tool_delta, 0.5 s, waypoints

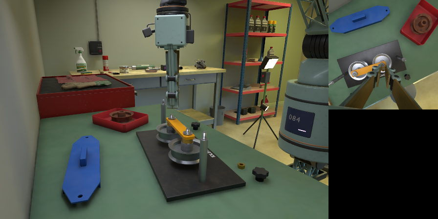R 28 160 662, 2 100 1, 16 -1 99, 15. Camera 314, 0 28 96, 100 0 0

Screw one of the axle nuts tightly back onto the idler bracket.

R503495512501502492485
